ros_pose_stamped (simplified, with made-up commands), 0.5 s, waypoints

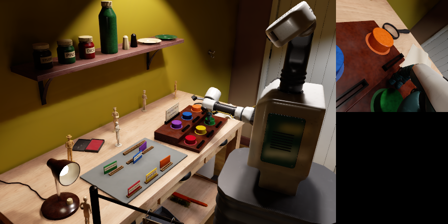R 396 -680 928, -2 -3 -100, 25 -97 2, 68, tips 15 5 125, 24 88 126, 6 88 125, -10 40 62, -22 40 58. Base. Camera -5 844 1684, 36 -83 -42, -91 -41 2
pose: {position: {x: 0.3958, y: -0.6800, z: 0.9276}, orientation: {x: 0.992, y: 0.127, z: -0.013, w: 0.012}}
gripper: {position: 0.0682}
thumb: {thumb_x: 0.0147, thumb_y: 0.0050, thumb_z: 0.1246}
index: {index_x: 0.0241, index_y: 0.0880, index_z: 0.1258}
middle: {middle_x: 0.0063, middle_y: 0.0883, middle_z: 0.1255}
ring: {ring_x: -0.0098, ring_y: 0.0405, ring_z: 0.0622}
little: {little_x: -0.0216, little_y: 0.0397, little_z: 0.0577}
base: {forward: 0.0000, left: 0.0000, turn_left: 0.000}

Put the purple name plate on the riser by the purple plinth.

pose: {position: {x: 0.3980, y: -0.6768, z: 0.9587}, orientation: {x: 0.989, y: 0.145, z: -0.009, w: 0.014}}
gripper: {position: 0.0676}
thumb: {thumb_x: 0.0147, thumb_y: 0.0058, thumb_z: 0.1245}
index: {index_x: 0.0241, index_y: 0.0874, index_z: 0.1257}
middle: {middle_x: 0.0063, middle_y: 0.0881, middle_z: 0.1255}
ring: {ring_x: -0.0098, ring_y: 0.0404, ring_z: 0.0654}
little: {little_x: -0.0210, little_y: 0.0391, little_z: 0.0590}
base: {forward: 0.0001, left: 0.0000, turn_left: 0.000}
